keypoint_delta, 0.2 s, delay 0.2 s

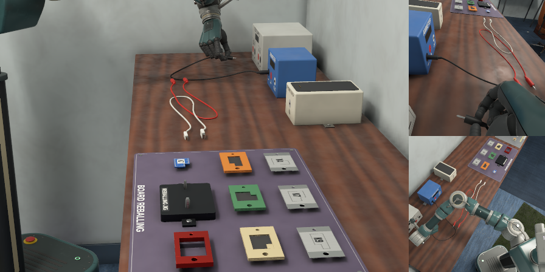R 70 497 1991, 43 90 -10, -35 6 -94, 1, tips 18 35 106, 18 58 108, 7 44 66, -10 42 58, -22 41 53. Base. Camera 536, 0 35 94, 100 0 0

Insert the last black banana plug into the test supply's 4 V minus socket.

R526502472498497543510499550t500502499i501498499m500500502r500500501l500500501 B500500500
